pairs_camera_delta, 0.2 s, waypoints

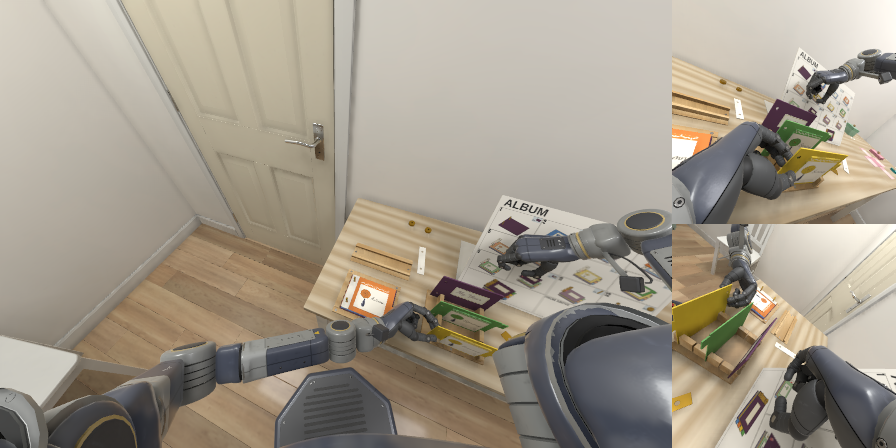R 466 125 588, 1 63 77, -93 -29 25, 13, tips 17 27 107, 18 67 108, 6 43 74, -10 40 66, -21 39 60. L 240 267 557, 88 48 4, -38 74 -56, 12, tips 15 -33 124, 23 -60 125, 6 -60 126, -10 -40 66, -22 -39 60. Base. Camera 675, 0 -63 -77

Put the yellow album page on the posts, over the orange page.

R: position x=+0 y=+0 z=+0 rotation rx=-0.2 ry=-0.8 rz=-0.4 grip=+1 thumb thumb_x=+0 thumb_y=-1 thumb_z=+1 index index_x=+0 index_y=+0 index_z=+0 middle middle_x=+0 middle_y=+0 middle_z=-1 ring ring_x=+0 ring_y=+0 ring_z=+0 little little_x=+0 little_y=+0 little_z=+0 | L: position x=+0 y=+0 z=+0 grip=-1 thumb thumb_x=+0 thumb_y=-1 thumb_z=+0 index index_x=+0 index_y=+0 index_z=+0 middle middle_x=+0 middle_y=+1 middle_z=+0 ring ring_x=+0 ring_y=+0 ring_z=+0 little little_x=+0 little_y=+0 little_z=+0 | base forward=+0 left=+0 turn_left=+0.0
